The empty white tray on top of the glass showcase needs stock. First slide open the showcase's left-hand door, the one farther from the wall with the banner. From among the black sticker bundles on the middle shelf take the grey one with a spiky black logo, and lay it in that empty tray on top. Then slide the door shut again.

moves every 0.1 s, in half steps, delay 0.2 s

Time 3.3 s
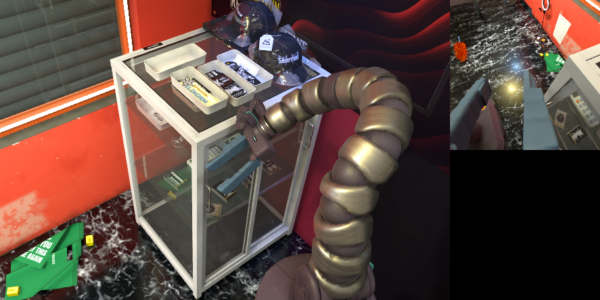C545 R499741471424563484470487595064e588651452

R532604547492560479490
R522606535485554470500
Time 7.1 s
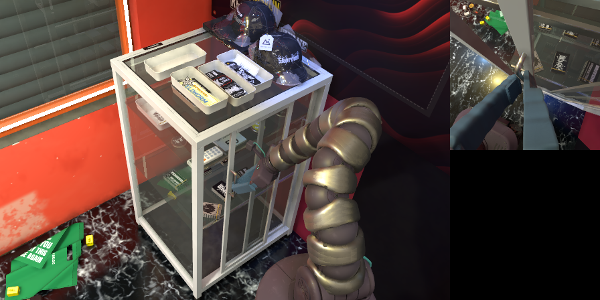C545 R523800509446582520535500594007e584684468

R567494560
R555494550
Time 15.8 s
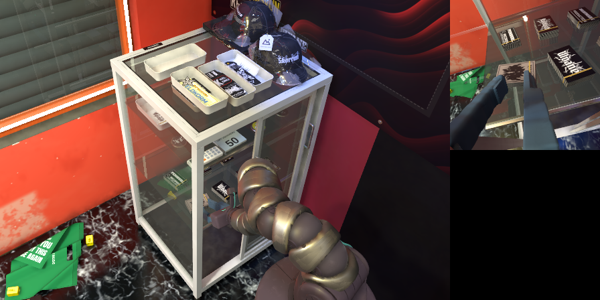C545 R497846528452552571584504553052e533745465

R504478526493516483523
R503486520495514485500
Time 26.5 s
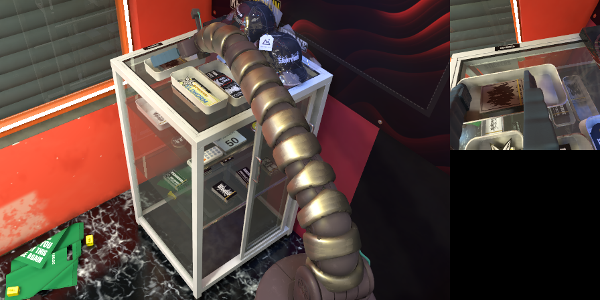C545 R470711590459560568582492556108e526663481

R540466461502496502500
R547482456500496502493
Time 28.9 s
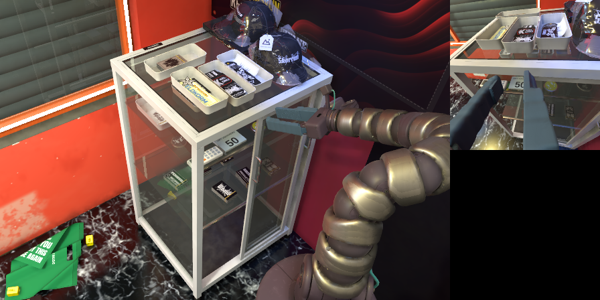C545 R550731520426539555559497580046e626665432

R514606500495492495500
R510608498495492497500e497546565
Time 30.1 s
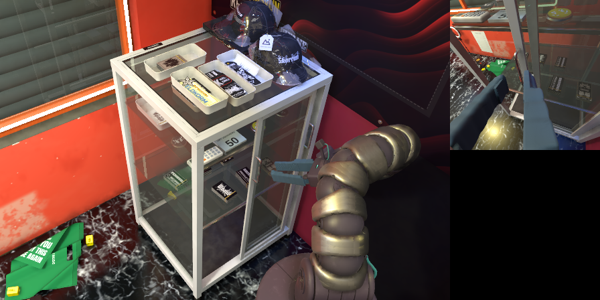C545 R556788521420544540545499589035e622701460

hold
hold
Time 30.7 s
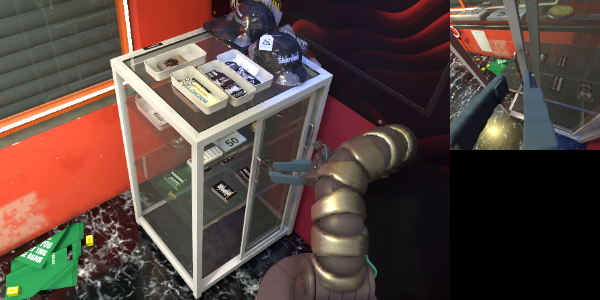C545 R553791522420545540544499590033e618703463

R458520515e465516524
R467512509500502500480e479510522
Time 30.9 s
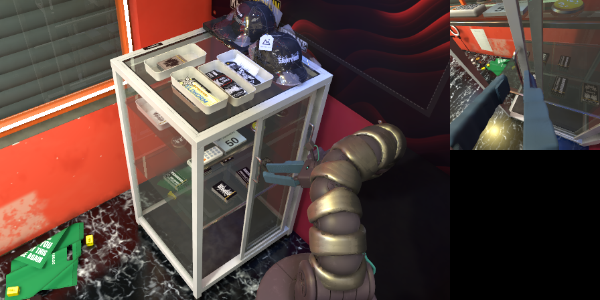C545 R548794524420545539544499590032e615705465

R480506501500502500500
R489498496500502500478
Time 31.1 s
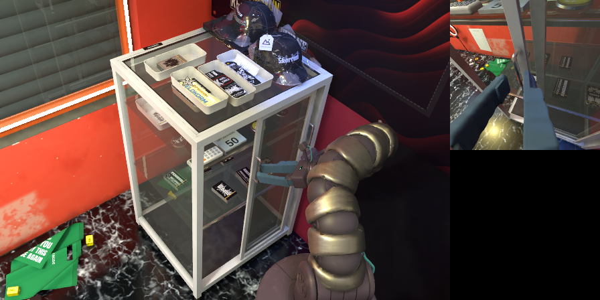C545 R543796526421546540545499589022e610707468

R495496495
R498494498
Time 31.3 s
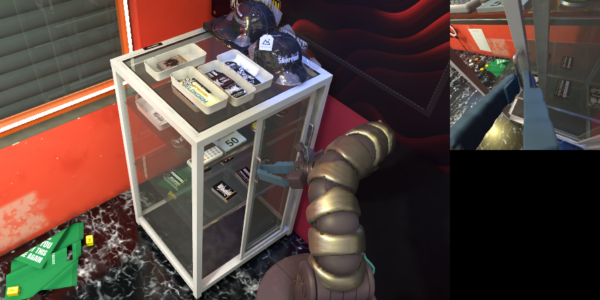C545 R542797526421546540545499589010e610708469

R484494487
R463494472500498500500
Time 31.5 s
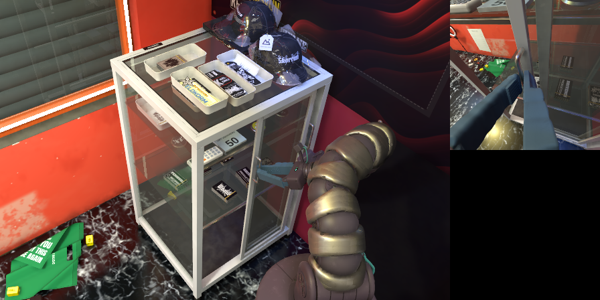C545 R542797525421546541546499589007e610708468

R440494453
R427494441e489500486
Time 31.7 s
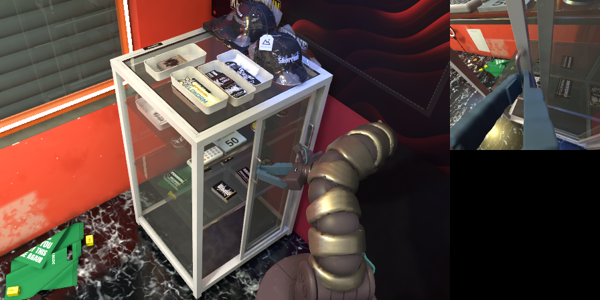C545 R539797523422546542546499589007e609707466

R419492436e486504488
R419492436e483508493
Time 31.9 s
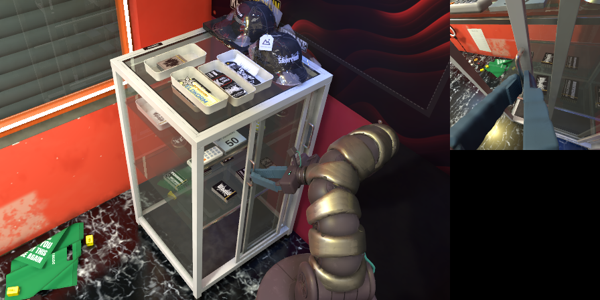C545 R534797519422547542547499588007e609707465

R421492436e481510495
R421492436e476514500
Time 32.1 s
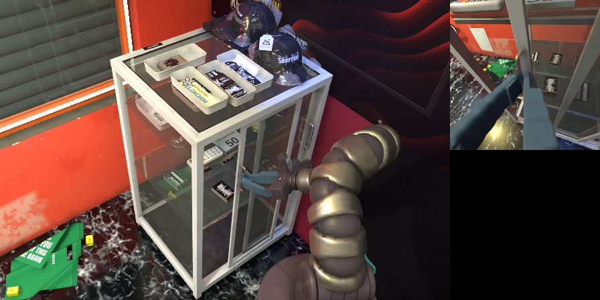C545 R526797513422547542547499588006e607708462

R423492438e472512503
R425492439501496504500e468516505
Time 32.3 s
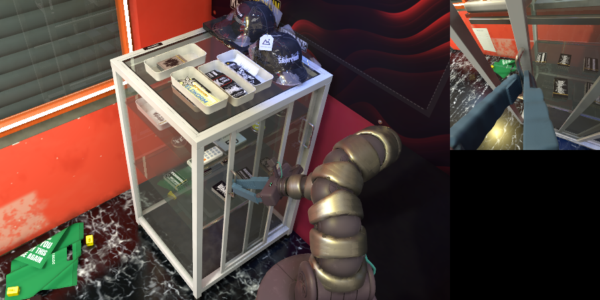C545 R515798504422547542547499588006e604710460

R432492446e467514508
R442492453e467508509
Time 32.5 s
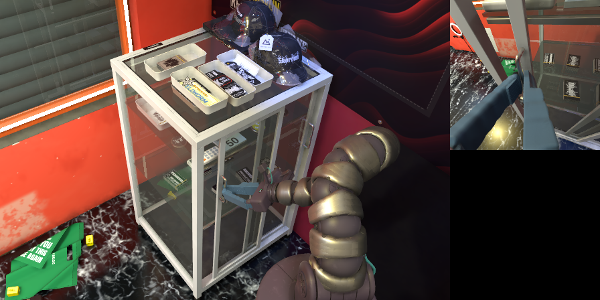C545 R507798498422547542547499588006e601712459

R458492464e475504508
R469492473e478500512
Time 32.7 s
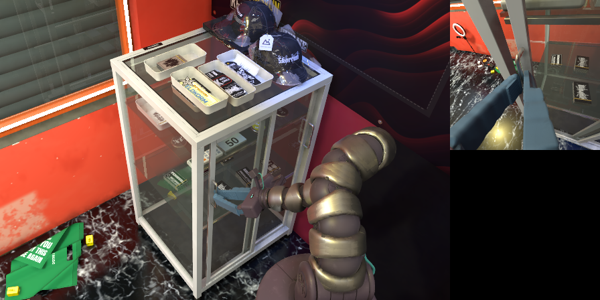C545 R502798494422547541546499589006e599713459

R481494483
hold
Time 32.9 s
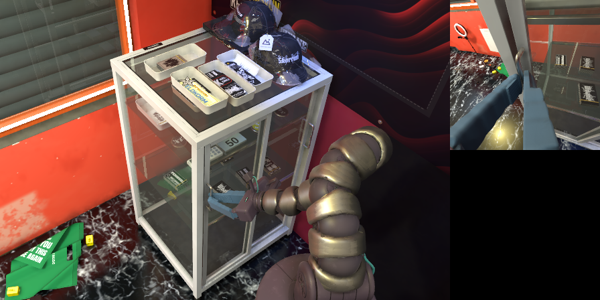C545 R498798491422546541546499589006e597714459

hold
R495494495500496500521
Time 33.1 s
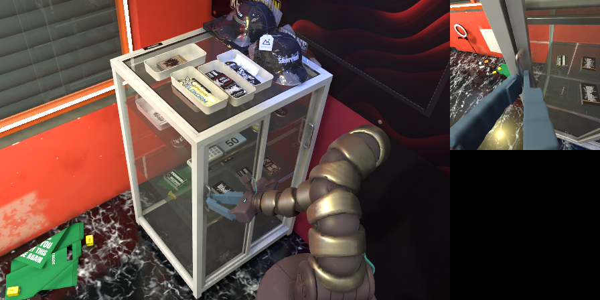C545 R498798491422546542547499589006e596715459

R501492496500496500529
R518490485500496498500
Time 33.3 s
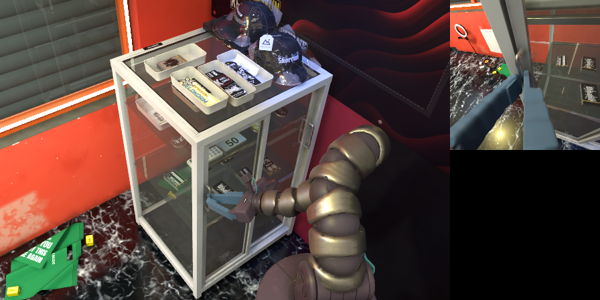C545 R498798491422546542546499589007e595715460

R538484473497496494534
R560476470497494492500
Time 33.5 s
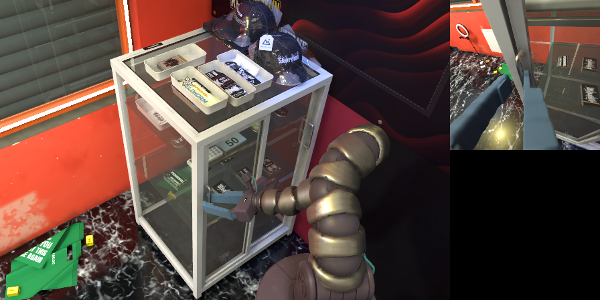C545 R499797491421547540545499589036e597713460

R578462471497490492540
R589458485497490492537
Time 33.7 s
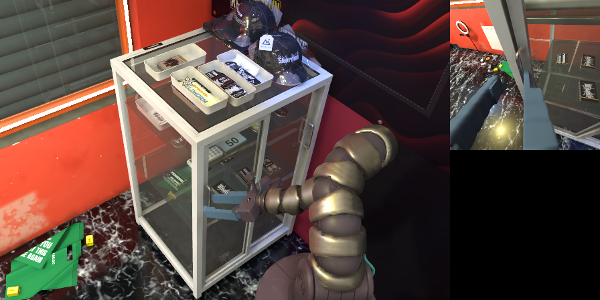C545 R504795487422549538544499590061e604711456

R585462496497488492540
R571470500497490492525
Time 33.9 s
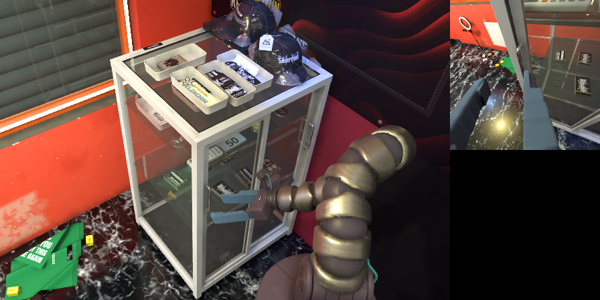C545 R511791486422551536542499591081e608707454

R550478498497492494500
R528488497
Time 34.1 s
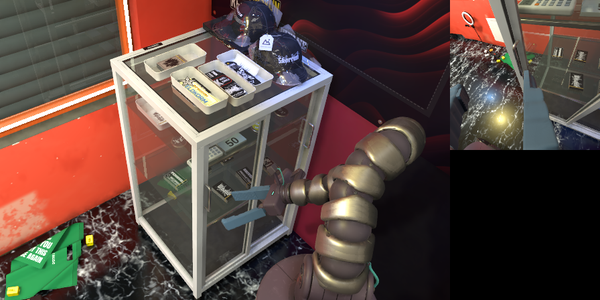C545 R521786486422554532537499593116e612693456

R510494500
hold
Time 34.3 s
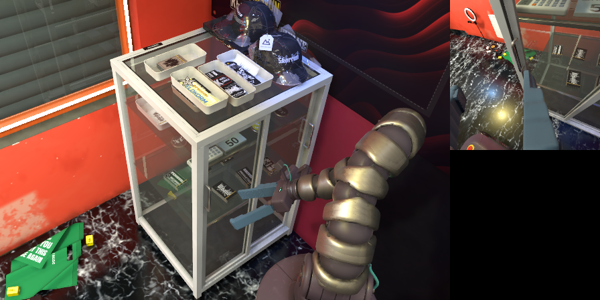C545 R524785486422555530536499593116e611690456

hold
hold
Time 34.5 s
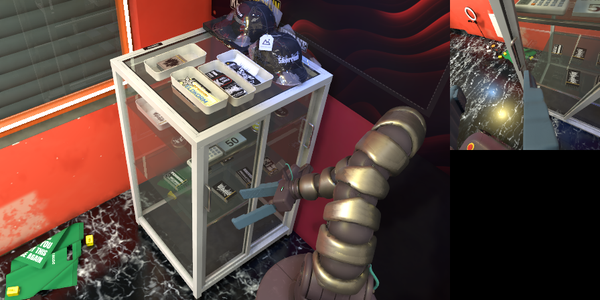C545 R525785486422555530536499593116e611689457

hold
hold
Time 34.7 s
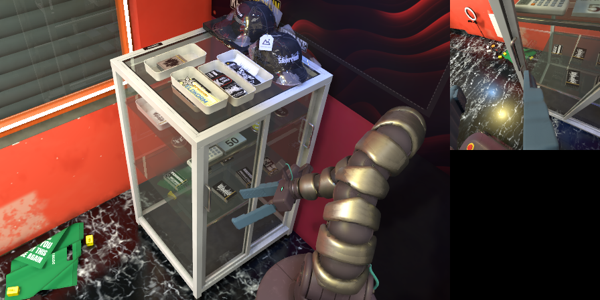C545 R525785486422555530536499593116e611689457

hold
hold
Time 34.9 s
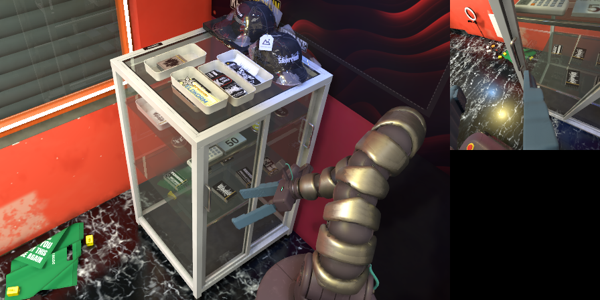C545 R525785486422555530536499593116e611689457

hold
hold
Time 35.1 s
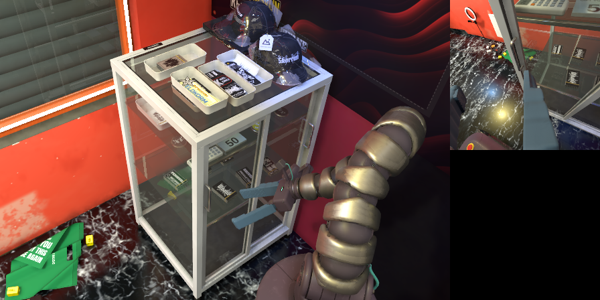C545 R525785486422555530536499593116e611689457

hold
hold
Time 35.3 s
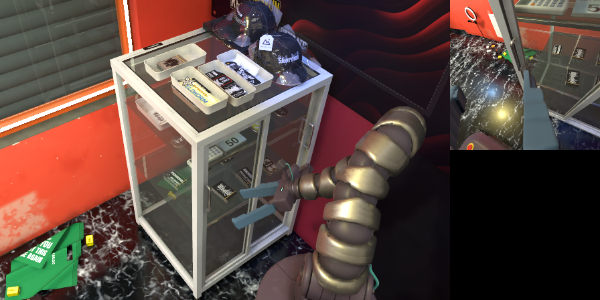C545 R525785486422555530536499593116e611689457

done
